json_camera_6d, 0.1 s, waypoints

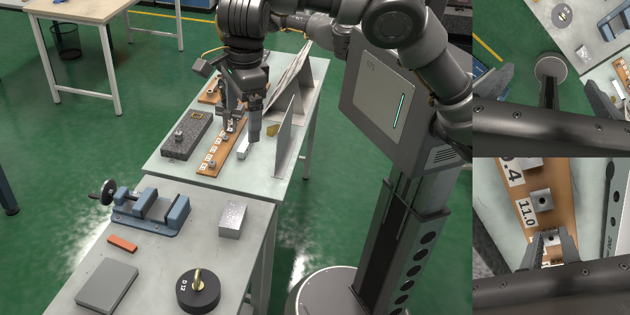R -26 -116 1794, -1 78 63, 96 19 -22, 26. L 12 -75 843, -1 78 63, -35 -59 73, 110. Base. Camera 1914, 1 -78 -63
{"right": {"position": [-0.026, -0.116, 1.794], "rotation": [0.290, -0.600, 0.746, 0.957, 0.186, -0.223], "gripper": 0.026}, "left": {"position": [0.012, -0.075, 0.843], "rotation": [-0.938, 0.213, -0.273, -0.346, -0.592, 0.728], "gripper": 0.110}, "base": [0.000, 0.000, 0.000]}

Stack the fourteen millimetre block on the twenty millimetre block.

{"right": {"position": [-0.025, -0.117, 1.793], "rotation": [0.299, -0.599, 0.743, 0.954, 0.192, -0.229], "gripper": 0.001}, "left": {"position": [0.012, -0.075, 0.842], "rotation": [-0.938, 0.213, -0.273, -0.346, -0.592, 0.728], "gripper": 0.110}, "base": [0.000, 0.000, 0.000]}
